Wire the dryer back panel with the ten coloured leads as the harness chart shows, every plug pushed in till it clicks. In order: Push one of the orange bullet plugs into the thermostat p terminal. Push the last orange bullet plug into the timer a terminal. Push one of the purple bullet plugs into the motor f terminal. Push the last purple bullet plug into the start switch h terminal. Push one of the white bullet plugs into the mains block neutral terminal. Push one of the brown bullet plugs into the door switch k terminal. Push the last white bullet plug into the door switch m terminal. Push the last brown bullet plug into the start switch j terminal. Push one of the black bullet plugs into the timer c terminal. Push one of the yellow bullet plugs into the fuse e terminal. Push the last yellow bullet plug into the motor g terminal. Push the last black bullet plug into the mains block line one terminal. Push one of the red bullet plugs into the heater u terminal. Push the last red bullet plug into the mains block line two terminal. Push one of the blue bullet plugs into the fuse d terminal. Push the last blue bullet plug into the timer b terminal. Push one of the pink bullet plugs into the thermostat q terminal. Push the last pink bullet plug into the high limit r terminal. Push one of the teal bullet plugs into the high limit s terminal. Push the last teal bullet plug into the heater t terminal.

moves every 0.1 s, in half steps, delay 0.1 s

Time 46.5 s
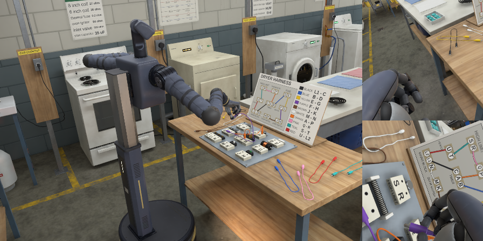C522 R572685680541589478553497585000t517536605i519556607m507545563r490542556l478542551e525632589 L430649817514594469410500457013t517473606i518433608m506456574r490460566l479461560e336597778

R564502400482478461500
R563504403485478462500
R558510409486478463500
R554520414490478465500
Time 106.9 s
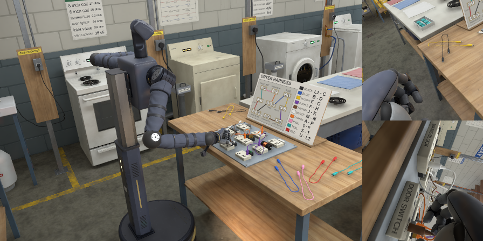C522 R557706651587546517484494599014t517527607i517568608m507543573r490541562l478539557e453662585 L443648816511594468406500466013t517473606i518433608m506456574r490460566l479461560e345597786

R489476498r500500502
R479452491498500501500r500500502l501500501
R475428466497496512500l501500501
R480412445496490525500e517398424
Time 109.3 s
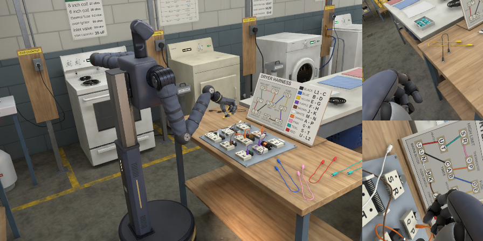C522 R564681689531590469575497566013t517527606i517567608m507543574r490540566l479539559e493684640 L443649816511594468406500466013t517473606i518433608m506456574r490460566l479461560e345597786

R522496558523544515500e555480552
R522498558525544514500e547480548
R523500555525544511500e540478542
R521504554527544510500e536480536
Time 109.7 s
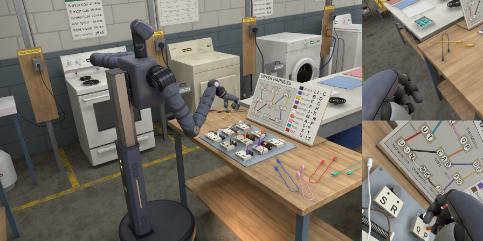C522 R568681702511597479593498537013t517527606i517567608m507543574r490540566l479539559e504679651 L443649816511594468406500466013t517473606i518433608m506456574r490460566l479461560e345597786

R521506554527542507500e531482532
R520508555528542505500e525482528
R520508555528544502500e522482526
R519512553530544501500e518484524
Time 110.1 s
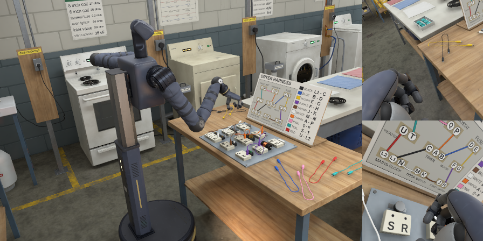C522 R572682713502600495600499509013t517527606i517567608m507543574r490540566l479539559e508676656 L443649816511594468406500466013t517473606i518433608m506456574r490460566l479461560e345597786

R519516553529544499500e515488521
R517530552528544495500e510490517
R516550550529544492500e502496513
R514572539524538492500e503498500
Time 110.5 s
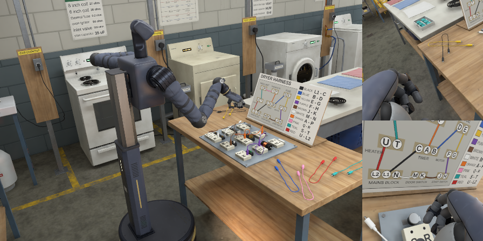C522 R576688727506598518596499471013t517527606i517567608m507543574r490540566l479539559e512673662 L443649816511594468406500466013t517473606i518433608m506456574r490460566l479461560e345597786

R510588525518530494500e505500489
R508584511514522495500e497504492
R505568506509514496500
R501542504505508496500
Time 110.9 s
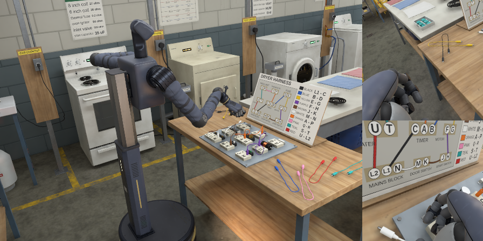C522 R579705733515595528588500452013t517527606i517567608m507543574r490540566l479539559e511673661 L443649816511594468406500466013t517473606i518433608m506456574r490460566l479461560e345597786

hold
R500502500
hold
hold
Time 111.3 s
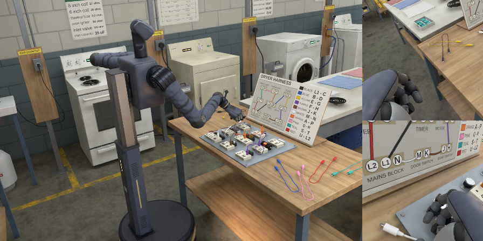C522 R579709734517594528586500450013t517527606i517567608m507543574r490540566l479539559e510674661 L443649816511594468406500466013t517473606i518433608m506456574r490460566l479461560e345597786

hold
R500498500
hold
R500498500
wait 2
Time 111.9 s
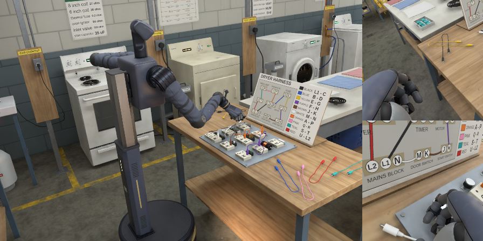C522 R579709734517594529587500450013t517527606i517567608m507543574r490540566l479539559e510674662 L443649816511594468406500466013t517473606i518433608m506456574r490460566l479461560e345597786

R502502503
R511512522503500500500
R521524539
R522536541502500499500
R516542533
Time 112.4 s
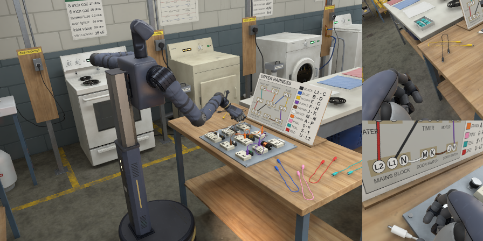C522 R582712739517594530587501450013t517527606i517567608m507543574r490540566l479539559e511671668 L443649816511594468406500466013t517473606i518433608m506456574r490460566l479461560e345597786

R507528517
R502510503
hold
Rt501504500i501496500
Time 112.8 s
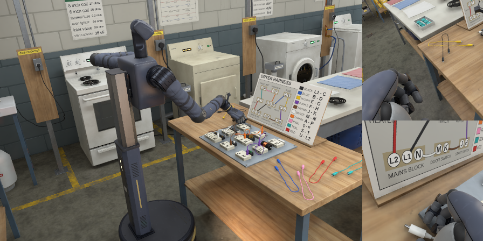C522 R584717743517594530587500450013t517527606i517567608m507543574r490540566l479539559e512669671 L443649816511594468406500466013t517473606i518433608m506456574r490460566l479461560e345597786

Rt501505500i501495500
hold
Ri500495500
Rt500501500i500495500
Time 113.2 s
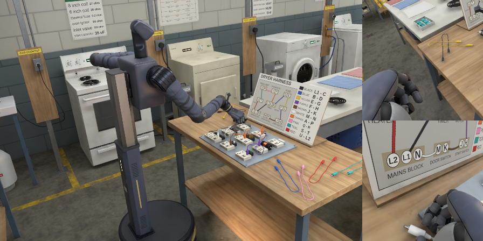C522 R584717742517594530587500450006t518532607i518562608m507543574r490540566l479539559e512669671 L443649816511594468406500466013t517473606i518433608m506456574r490460566l479461560e345597786

Rt500502500i500495500
Rt500503500i501495500
Rt500503500i501495500
Rt500503500i501495500
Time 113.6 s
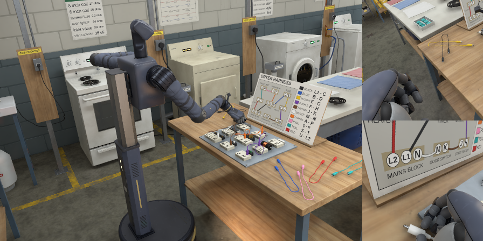C522 R584717742517594530587500450001t518534607i519556608m507543574r490540566l479539559e512669671 L443649816511594468406500466013t517473606i518433608m506456574r490460566l479461560e345597786

Rt500501499i500498499
Rt500504496i500497497m500500498r500501498l500500498
Rt501506495i501495496m500500497r500500497l501500497
Rt501506496m500500497
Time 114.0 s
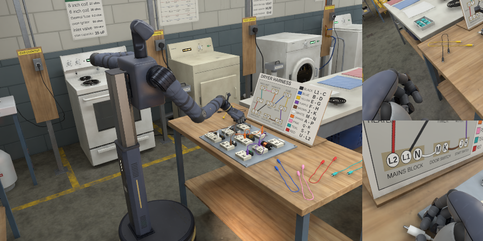C522 R584717742517594530587500450001t517534607i519556608m507543573r490540565l479539558e511669671 L443649816511594468406500466013t517473606i518433608m506456574r490460566l479461560e345597786

Rm500500497r500500497l501501497
Rm500500497r500500497
Rm500500497l500500498
Rm500500497r500501497l500500498
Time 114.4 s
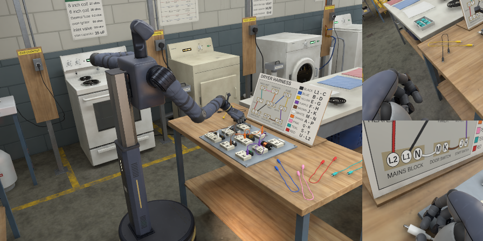C522 R584717742517594530587500450001t518534607i519556608m507544569r490540561l479540555e511670671 L443649816511594468406500466013t517473606i518433608m506456574r490460566l479461560e345597786

R501500502
R499500506m500500497r500501497l500501498
R495500511
R492500516e503494508
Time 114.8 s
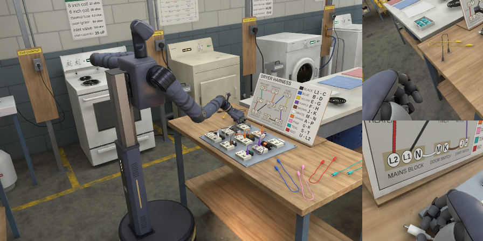C522 R583717743517594530587500450001t518534606i519556608m507544565r490541558l478540553e511669672 L443649816511594468406500466013t517473606i518433608m506456574r490460566l479461560e345597786

R488500518m500501498r500501499l500501499e507490507
R488500518e507490510
R490502517e505492511
R492502516m500501499r500501499l500501499e506492508
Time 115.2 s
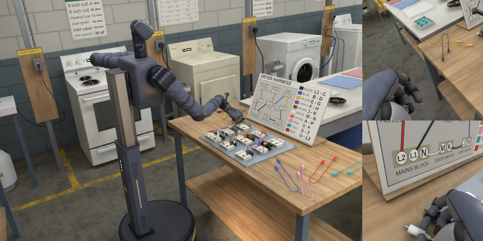C522 R581717747517594530587500450001t518534606i519556608m507544563r490542557l478541552e513667674 L443649816511594468406500466013t517473606i518433608m506456574r490460566l479461560e345597786

R494502512e505492506
R496502505e502496503
Re501498502
hold
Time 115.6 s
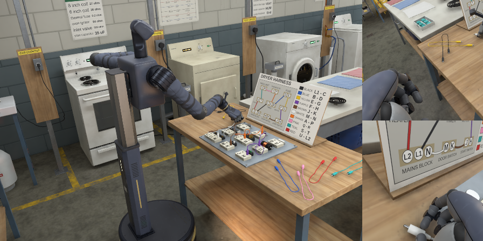C522 R580717749517594530587500450002t518534606i519556608m507545563r490543556l478542551e514666675 L443649816511594468406500466013t517473606i518433608m506456574r490460566l479461560e345597786

hold
Rt500504498i500496498
Rt500501499i500499499
R500502500t500499500i500501500
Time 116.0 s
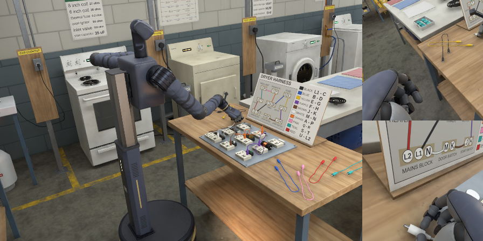C522 R580717749517594530587500450002t518534606i519556607m507545563r490543556l478542551e514666675 L443649816511594468406500466013t517473606i518433608m506456574r490460566l479461560e345597786

Rt500497500i500502500
R500502500t500496501i500504500
Rt500494500i499508500m500499502r500499502l500499501
Rt500495500i499508500m500498506r500499504l500499502
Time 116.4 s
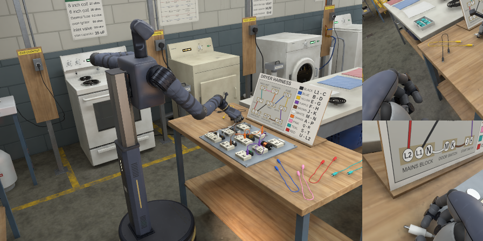C522 R580718749517594530587500450008t518530607i519561607m507545563r490542556l478542551e513666675 L443649816511594468406500466013t517473606i518433608m506456574r490460566l479461560e345597786

Rm500498507l501498505
Ri499503500m500499507r500499506l501499503
Rm499500506l501498505
R500498500r500499505
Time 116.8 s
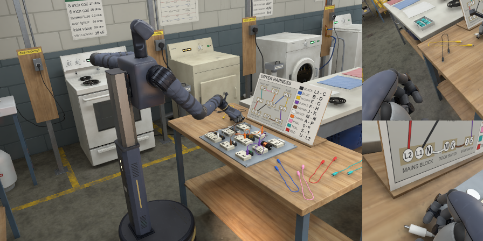C522 R580718749517594530587500450014t518526607i517567607m507543572r490541563l478540556e513666675 L443649816511594468406500466013t517473606i518433608m506456574r490460566l479461560e345597786

R500494500t499500500r500500502l500499504
R499488498r500500502l500500502e511498492
R496478491e518498480
R492472481e513504471
